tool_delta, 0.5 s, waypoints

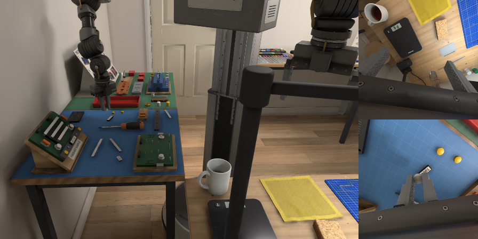R -341 528 1108, 0 100 -1, 69 1 73, 16. L 298 226 526, 0 100 0, 81 0 -59, 110. Camera 590, 1 47 88, 100 -2 0

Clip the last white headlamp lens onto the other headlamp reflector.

R354516494499500424484 L499501500500500500500
